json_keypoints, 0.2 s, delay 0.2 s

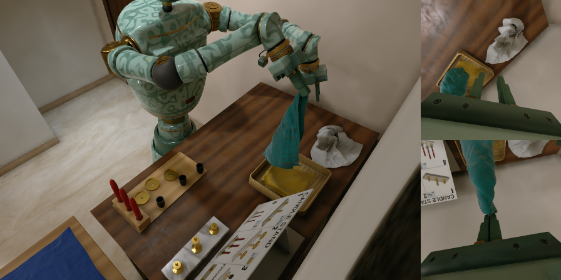R 668 -13 446, 70 8 -71, -10 100 2, 1. L 625 201 275, 34 0 -94, 82 48 30, 28. Base. Camera 897 -651 897, -48 50 -72, 74 67 -2
{"right": {"points": [583.1, -22.5, 530.2, 668.6, -23.7, 445.4, 666.5, -2.5, 445.7]}, "left": {"points": [584.9, 200.9, 387.6, 645.4, 213.2, 281.8, 605.5, 189.8, 267.4]}, "base": [0.0, 0.0, 0.000]}

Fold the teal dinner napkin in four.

{"right": {"points": [573.5, -30.1, 553.5, 660.6, -25.1, 470.5, 657.5, -5.4, 470.8]}, "left": {"points": [576.4, 203.4, 384.6, 639.8, 211.5, 279.8, 596.9, 187.2, 264.7]}, "base": [0.1, -0.1, 0.000]}
